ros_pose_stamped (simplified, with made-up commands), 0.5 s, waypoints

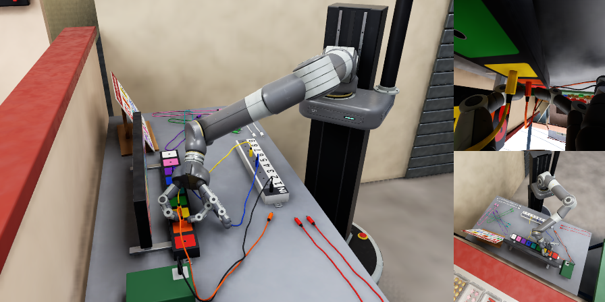R 735 -188 853, 74 30 -61, -42 90 -7, 17, tips 0 -21 157, 30 124 157, 0 19 160, -30 124 157. Base. Camera 1370 367 1535, -74 -47 -48, -53 85 -1
pose: {position: {x: 0.7352, y: -0.1883, z: 0.8530}, orientation: {x: -0.209, y: 0.872, z: 0.067, w: 0.438}}
gripper: {position: 0.0171}
thumb: {thumb_x: 0.0000, thumb_y: -0.0215, thumb_z: 0.1574}
index: {index_x: 0.0303, index_y: 0.1244, index_z: 0.1571}
middle: {middle_x: 0.0000, middle_y: 0.0190, middle_z: 0.1600}
ring: {ring_x: -0.0303, ring_y: 0.1244, ring_z: 0.1571}
base: {forward: 0.0000, left: 0.0000, turn_left: 0.000}

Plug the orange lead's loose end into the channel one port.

pose: {position: {x: 0.7062, y: -0.2001, z: 0.8913}, orientation: {x: -0.207, y: 0.873, z: 0.070, w: 0.436}}
gripper: {position: 0.0168}
thumb: {thumb_x: 0.0000, thumb_y: -0.0216, thumb_z: 0.1573}
index: {index_x: 0.0303, index_y: 0.1251, index_z: 0.1572}
middle: {middle_x: 0.0000, middle_y: 0.0193, middle_z: 0.1603}
ring: {ring_x: -0.0303, ring_y: 0.1245, ring_z: 0.1569}
